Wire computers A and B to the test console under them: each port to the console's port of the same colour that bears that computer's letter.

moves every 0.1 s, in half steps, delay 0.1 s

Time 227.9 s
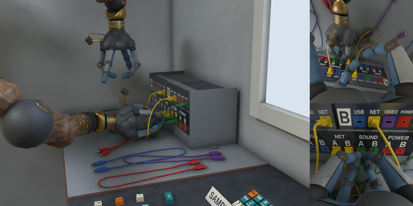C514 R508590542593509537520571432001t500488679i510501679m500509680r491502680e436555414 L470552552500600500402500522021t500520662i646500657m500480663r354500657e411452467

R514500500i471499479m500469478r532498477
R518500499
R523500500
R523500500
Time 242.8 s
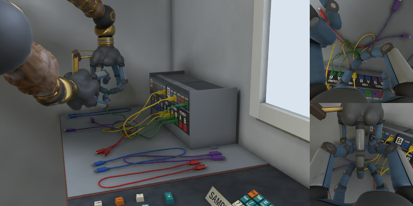C514 R454557530526517595565570469054t500464679i536500679m500537678r463500678e450508361 L460566549500600499404501527004t500511662i615500677m500488662r384500677e409454465

R509522538t500505500i495500500m500496500r504500500 L499500496
R505532526t500505500i495500500m500496500r504500500
R504532518t500505500i495500500m500496500r504500500
R504528513t500505500i494500500m500496500r504500500
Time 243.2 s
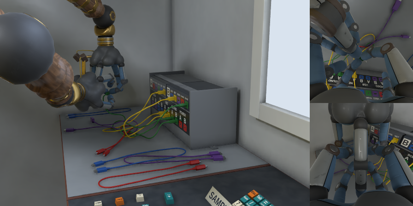C514 R457562539527517595565570469042t500471679i530500679m500532679r468500679e454513372 L459566549500600500404501527004t500511662i615500677m500488662r384500677e409454464

R503518509t500505500i494500500m500496500r504500500
R501512504t500505500i494500500m500496500r504500500
R501506501t500505500i494500500m500495500r505500500
R500500500t500505500i494500499m500495500r505500500 L497498497
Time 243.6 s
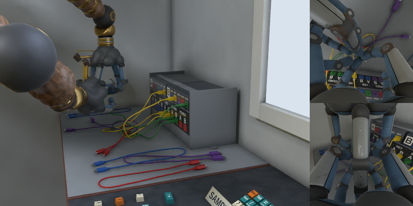C514 R457565541527517595565569469031t500477679i523500679m500527679r473500679e453517375 L459566549500600499404501527004t500511662i615500677m500488662r384500677e409454464

R500498497t500505500i494500499m500495500r505500500
Rt500505500i494500500m500495500r505500500 L500498497
R500498497t500505500i495500500m500495500r505500500 L500498497
R500498500t500505500i495500500m500495500r505500500
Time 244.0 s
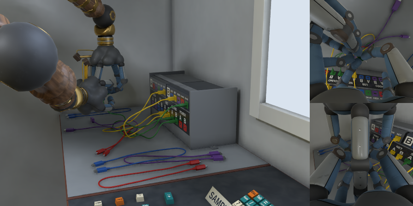C514 R458565541527517595565569469019t500483679i516500679m500522679r479500679e454517375 L459565549500600499404501527004t500511662i615500677m500488662r384500677e409454464

R500498500t500505500i494500500m500495500r505500500 L499498499
R500498500t500505500i495500500m500495500r505500500 L499496499t500496497m501507495
R501498501t500500499i494500500m500494500r506500500 Lt500498499m500503498
R501500501t500499499i499500499m500494500r506500500 L499498496t500501500m500499500
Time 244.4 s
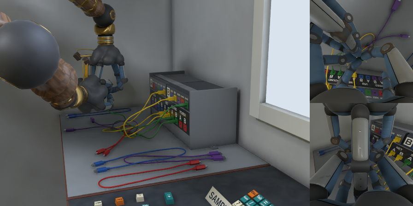C514 R458564542527517595565569469009t500488680i512500680m500516679r484500679e454516376 L460565550500600500404501527004t500511662i615500677m499487662r384500677e409454465

R500500500m500494499r506500499 L499498496
Rm500493499r501500499 L499496496t500502500m501498500
R499498499i497500498m500496498r503500498 Lt500503500m500497500
Rt500505498i491500496m500493496r508500496 L500496497t500506500i504500498m500494500r496500498
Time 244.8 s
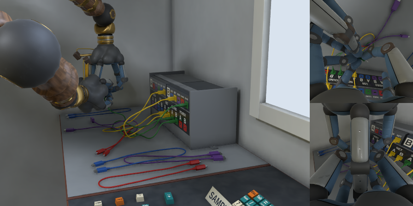C514 R458563542527517595565569469005t500486679i512500680m500511680r488500679e455516377 L459564549500600499404501527008t500513663i615500677m500486662r384500677e409453464

Rt500508496i486500493m500489493r514500493 L501488504t500508500i515500492m500495500r484500491e515490524
Rt500510494i483500490m500486490r516500490 L503476511i517500491r481500489e518484530
Rm500486491r516500491 L505466517t500502500i517500490r481500488e519482534
Rt500509495 L507456521i514500490r486500490e518482533
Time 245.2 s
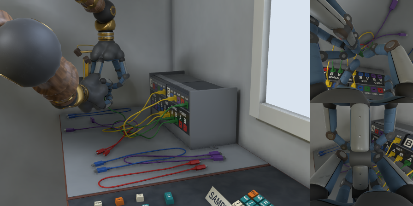C514 R458563543527517595565569469002t500488678i510500679m500509678r489500679e455515377 L460560551500600499404501527021t500521662i630500669m500481662r369500669e409451465

L506442527i512500490r489500492e518474539
R499500496 L508430531i509500493r493500494e519464546
L508428534m500499500e519466546
L509432533r498500498e519472546
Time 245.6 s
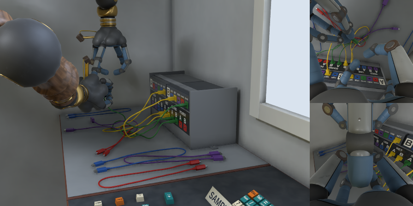C514 R458563542527517595565569469002t500488678i510500679m500509678r489501679e455515377 L462547558501600499404501527020t500520662i645500658m500481662r356500659e410445469

L508448526501500501500e519482543
L505464517e519500532
L501482507e519512523
Li500500499
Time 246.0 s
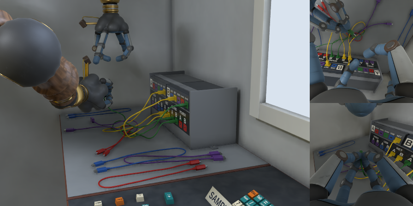C514 R458563543527517595565569469002t500488678i510500679m500509678r489501679e455515377 L463536564500600500404500527021t500520662i646500658m500480663r355500658e411441473

hold
Li501500499
hold
hold
L499500496
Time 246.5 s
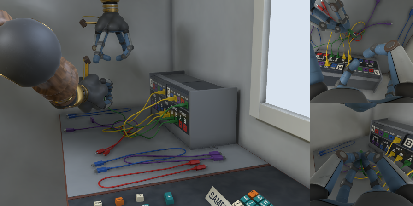C514 R458563542527517595565569469002t500488678i510500679m500509678r489501679e455515377 L463536564500600500404500527021t500520662i646500657m500480663r355500658e411442473

R497500494 L499498493
hold
hold
hold
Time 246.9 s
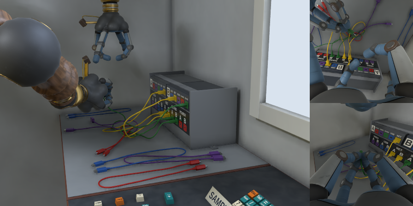C514 R458563542527517595565569469002t500488678i510500679m500509678r489501679e455515377 L463536563500600500404500527021t500520662i646500657m500480663r355500658e411441473

R498502510503512500500 L497486503
R498504524504526499500 L497468508500498500500
R495506541504540496500 L494452517500488500500e518506527
R495508549504552493500 L492444524500476500500t500502500m500498500e522518526
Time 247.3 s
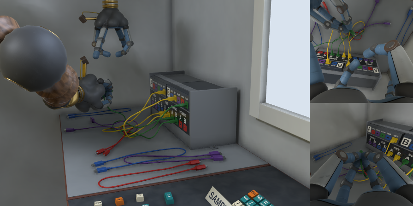C514 R458563546539515591561570462002t500488678i510500679m500509678r489501679e456518382 L463531565500600500403500525021t500520662i646500657m500480663r355500658e411440473

R493510554506556494500 L495454524500462500500t500503500m500496500e525512534
R493510554506558494500 L495468524500450500500e525504540
R493510551506556494500 L495484521501448501500e526508542
R493510545506552494500 L494494517501452501500
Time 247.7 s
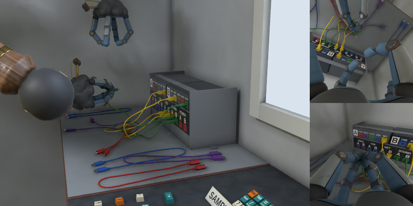C514 R459564558572510569545569444002t500488678i510500679m500509678r490501679e450538408 L462522571500600500400500494027t500523662i646500657m500476662r355500658e413442475

R496508542504550496500e419572650 L495498513500454500500
R508508543504544496500e409566637 L497500511500454500500
R523510544504540496500e411552624 L497502514500452500500
R537512542504534496500e424530614 L495502515500450500500
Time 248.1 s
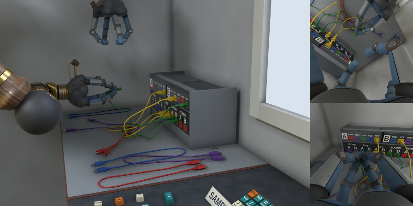C514 R461566567591506541526570433001t500488678i510500679m500509678r490501679e435554435 L461522575500600500409500459028t500523662i646500657m500476663r355500658e415445477

R553514535503522497500e459502587 L497500517500444500500
R567514527 L497500517500440500500
R576508521501502499500 L495500515500448500500
R570506518 L497500511500458500500e522508540
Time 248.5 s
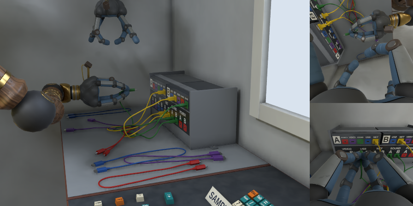C514 R474568575596504528517571431001t500488678i510500679m500509678r490501679e426557450 L461522579500600500434500425028t500523662i646500657m500476663r355500658e417448480

R552506514 L497500506501476499500e516500534
R538502508
R520500503
hold
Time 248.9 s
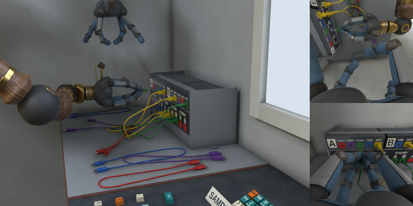C514 R485569578596503527517571432001t500488678i510500679m500509678r490501679e428554453 L460522581500600500446500416028t500523662i646500657m500476663r355500658e418449481

hold
hold
R514502500500498500500
R530502505499496501500 L499500496
R535500505499496501500
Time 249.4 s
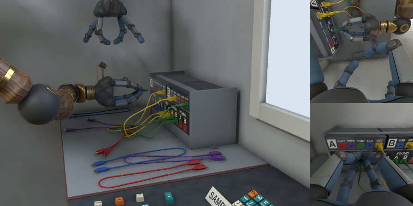C514 R486569579596504528518571432001t500488678i510500679m500509678r490501679e429553453 L460522581500600500446500416028t500523662i646500657m500476663r355500658e418449481

R530500505
R520500503500498500500
R511500500
R508500500
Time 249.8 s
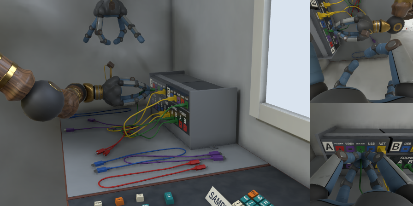C514 R493570580595504530518570431001t500488678i510500679m500509678r490501679e431551454 L461522581500600500446500416028t500523662i646500657m500476663r355500658e418449481

R508500500
R508500500
R510500499
hold
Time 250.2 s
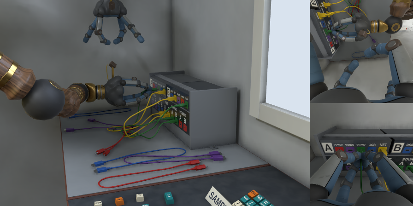C514 R495570581595504530519570431001t500488678i510500679m500509678r490501679e431551454 L460522581500600500446500416028t500523662i646500657m500476663r355500658e418449481

hold
hold
R507498499t500514491i477500485m500479486r523499485
R513498499t500518488i471500480m500473481r529499480
R517500500m500473480
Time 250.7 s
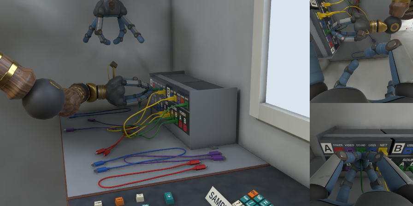C514 R496570582595504530519570432001t500488678i510500679m500509678r490501679e431550454 L460522581500600500446500416028t500523662i646500657m500476663r355500658e418449481

R520500500t500518488i471499479
R521500499
R524500499r529499480
R530500499
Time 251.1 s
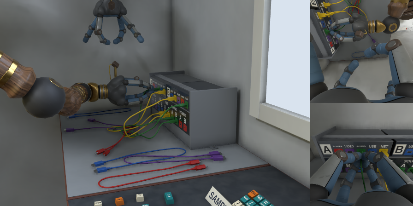C514 R497570582595504531519570432000t500489678i509501678m500509678r490501678e432550455 L460522581500600500446500416028t500523662i646500657m500476663r355500658e418449481

R534500501
hold
hold
hold
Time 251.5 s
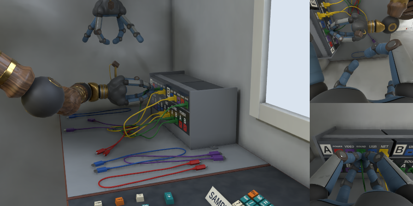C514 R497569582595505531519571432000t500489677i509501678m500509677r492501677e432549455 L460521581500600500446500416028t500523662i646500657m500476663r355500658e418449481

hold
hold
hold
hold
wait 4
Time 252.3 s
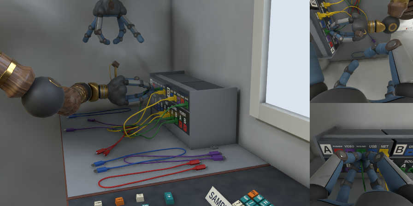C514 R497570582595505531519571432000t500489677i509501678m500509677r492501677e432549455 L460522581500600500446500416028t500523662i646500657m500476663r355500658e419450482

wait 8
R527500496
R520500495
R510500493
R504500490i472499481m500473482r526499481
R502500490t500511493i481499487m500482488r518499487
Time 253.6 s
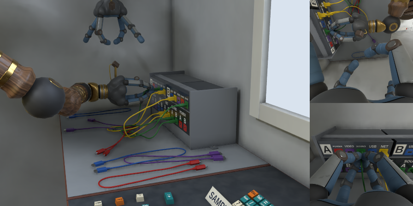C514 R497570582595505531519571432000t500489677i509501678m500509677r492501678e432550455 L461522581500600500446500416028t500523662i646500657m500476663r355500658e419450481

R500500492t500499498i499499496m500500496r500500496
Rt500490501i512499501m500512501r488500501
R497498494t500489501i514499501m500515502r486500501
Rt500490502i514500502r487499502
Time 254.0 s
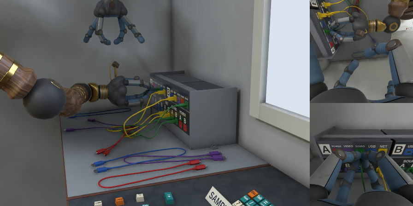C514 R498570581595504531519570432006t500485677i511500677m500510675r487500677e432550454 L461522581500600500446500416028t500523662i646500657m500476663r355500658e418449481

R492500494t500497501i506500501m500506502r494500501
R480502491r499500501
R465500487 L497502497
R450498479t500501500i499500500m500499500 L489510503
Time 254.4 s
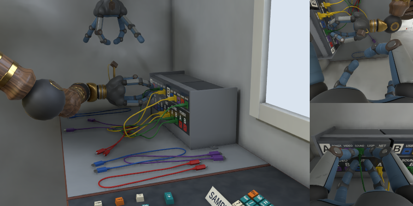C514 R495569581595504531519570432027t500477679i523500679m500523679r476500679e432551453 L461522581500600500446500416028t500523662i646500657m500476663r355500658e418449481

R434498475 L479522509
R414494468 L464538518500502500500
R403490460500498500500t500497500i502500501m500503500r497500500 L450552526
R409488443500490500500t500492500i508500501m500508500r492500500e497518459 L441560531e526522547
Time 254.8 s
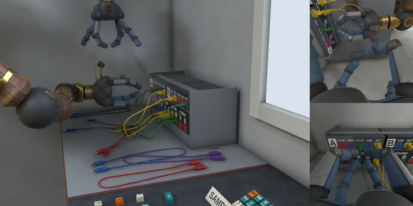C514 R481568576595505531519570432025t500478679i522500679m500522679r477500679e428556449 L456526583500600500445500416028t500523662i646500657m500476663r355500658e419451482

R424490426499482501500t500487500i514500500m500514500r487500500e517508431 L440562533501502501500e527522552
R444492421499478501500t500488500m500512500r488500500e523502417 L446558527
R462496426499476501500t500493500i508500500m500508500 L451552524501502501500
R475496430497476500500 L457546522
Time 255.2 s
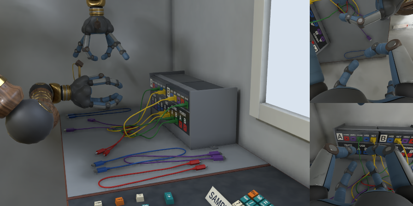C514 R463566563590507543526570434049t500465679i533500679m500534679r467500679e430560430 L444540591500600500444500417028t500523662i646500657m500476663r355500658e422456486

R475496430497474500500 L458546523
R471496423497472503500 L463556522500500500500
R469494416497470503500 L464568518500502500500e524536557
R467494410497466503500 L469576516e523542556
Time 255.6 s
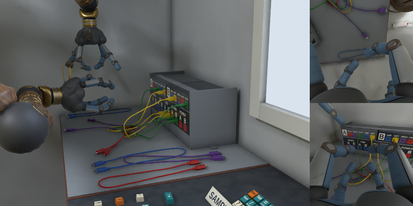C514 R457565548580509560538570439054t500463679i537500679m500537679r463500679e436555406 L435551597500600500443499418028t500523662i646500657m500476663r354500658e425462491

R463494400496462504500 L479588512e521554554
R460494392496460504500 L489596508e519562548
R460494389496458504500 L494590506e516560546
R460494389496458504500 L496578504
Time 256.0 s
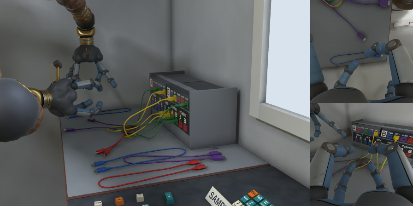C514 R447563528561512578551569449055t500463679i537500679m500537679r463500679e443536375 L430570600499600499443499418028t500523662i646500657m500476663r354500658e428472496

R461494396496460504500 L499560501
R464496407497464503500 L497544500
R473500429497472503500 L497524500
R483502447497480503500
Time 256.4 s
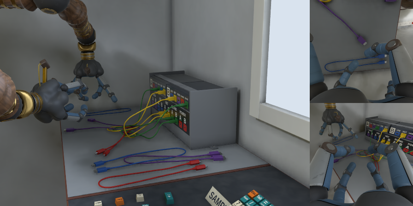C514 R438561507536516592562570464055t500463679i537500679m500537679r463500679e438513346 L430584601499600500443499418028t500523662i646500657m500476663r354500658e429481499

R491502470499488501500 L500502497
hold
L500500497
hold
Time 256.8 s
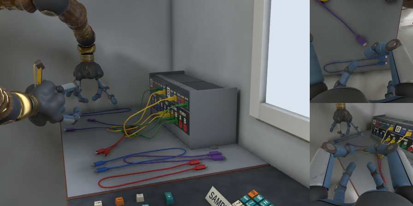C514 R435561500527517595564570469055t500463679i537500679m500537679r463500679e433507338 L430585601499600500443499418028t500523662i646500657m500476663r354500658e429482499

R500502494
hold
L499506496500498500500
L499520493500494500500e506512530
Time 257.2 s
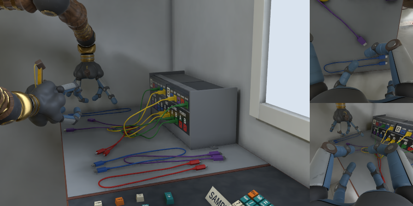C514 R435561500527517595564570469055t500463679i537500679m500537679r463500679e433507338 L430585601499600500443500418028t500523662i646500657m500476663r354500658e429482499

L497540491500490500500e506518530
L496558490501486499500
L493566487501482499500
L496558487501484499500
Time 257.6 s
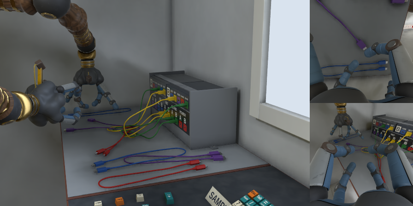C514 R435561500527517595564570469055t500463679i537500679m500537679r463500679e433507338 L429593600499600500449499414028t500523662i646500657m500476663r354500658e428485499

L499546490500490500500
L499532493500494500500
L497522497e505516528
L499518499e506510530
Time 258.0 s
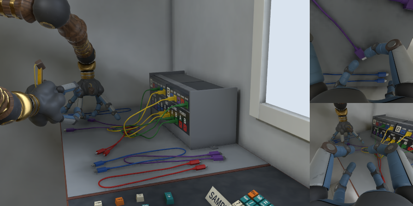C514 R435561500527517595564570469055t500463679i537500679m500537679r463500679e433506338 L429603598499600500457499410028t500523662i646500657m500476663r354500658e428492500

L500516497t500496500m500504500
L500510497m500505500
L500506497t500496500
Lt500496500m500504500
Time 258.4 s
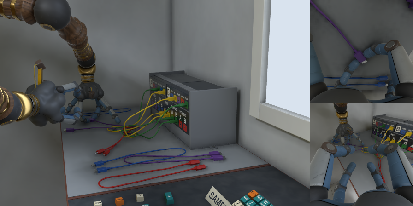C514 R435561500527517595564570469055t500463679i537500679m500537679r463500679e433506338 L429607598500600500457500410022t500520662i646500657m500478662r354500658e428493501

L499506496t500496501m501504501
Lt500500499m501502499
Lt500494495i495500504m501511492r504500504
Lt500489490i493500506m501519485r508500506
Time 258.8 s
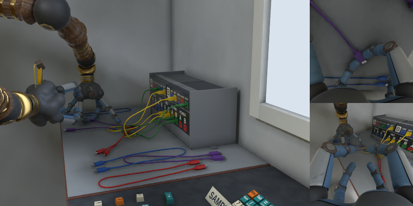C514 R435561500527517595564570469055t500463679i537500679m500537679r463500679e433506338 L429607598500600500457500410018t500518663i646500657m499480663r354500658e428493500

L499500499t500486489i492500506m500522483
L499488499t500487491i492500506m501520485r508500506
L499478499i492500506r508500506
L499474496t500487490i492500505r508500505
